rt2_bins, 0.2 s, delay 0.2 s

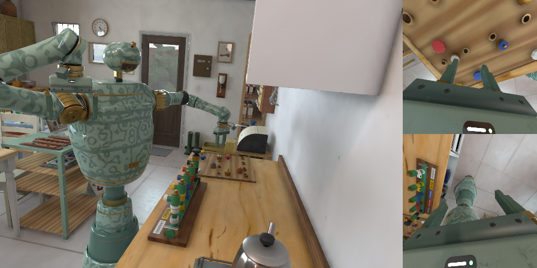R 251 -331 442, 0 0 -100, -50 -87 0, 110. L 233 652 135, 0 -1 -100, -21 -98 1, 52. Base. Camera 999 -735 619, -53 80 -26, 82 57 8

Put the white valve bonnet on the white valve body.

0 128 128 128 128 128 128 0 123 138 107 128 126 129 134 128 128 128
